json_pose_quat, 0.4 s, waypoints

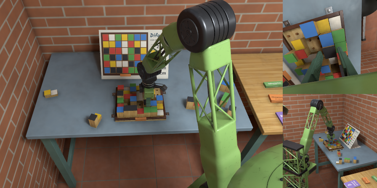R 617 -68 84, 0 0 -100, -82 57 0, 43. Base. Camera -2 470 1074, 52 -41 -75, -62 -79 1
{"arm": {"position": [0.617, -0.068, 0.084], "rotation": [0.002, -0.462, 0.887, 0.001], "gripper": 0.043}, "base": [0.000, 0.000, 0.000]}

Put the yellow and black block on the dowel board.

{"arm": {"position": [0.639, -0.011, 0.109], "rotation": [0.001, -0.691, 0.723, 0.002], "gripper": 0.046}}
